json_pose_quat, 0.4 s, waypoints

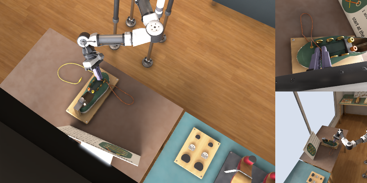R 773 106 101, 38 60 -70, 90 -6 44, 5. Base. Camera 1322 504 1699, -34 -10 -93, -48 87 8
{"arm": {"position": [0.773, 0.106, 0.101], "rotation": [0.066, -0.618, -0.684, -0.382], "gripper": 0.005}, "base": [0.000, 0.000, 0.000]}

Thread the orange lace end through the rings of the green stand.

{"arm": {"position": [0.771, 0.100, 0.101], "rotation": [0.016, -0.642, -0.687, -0.340], "gripper": 0.000}}
